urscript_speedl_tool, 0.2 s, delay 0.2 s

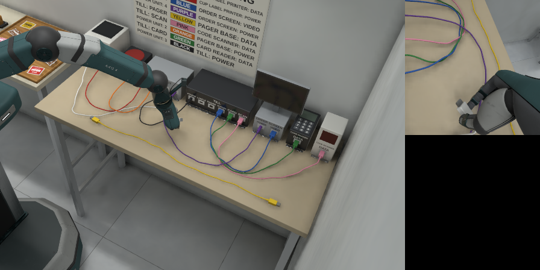R -29 1117 1084, 10 76 64, 24 60 -76, 4, tips 16 33 124, 16 60 126, 7 45 63. Base. Camera 2039, 5 74 67, 100 -6 0

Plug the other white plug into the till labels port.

speedl(in_tool([-0.017, 0.038, -0.012, -0.12, -0.31, -0.99]), a=5)
rq_move(255)
set_thumb([0.000, 0.000, 0.000])
set_index([0.000, 0.000, 0.000])
set_middle([0.000, 0.000, 0.000])
set_base([0.000, 0.000, 0.00])
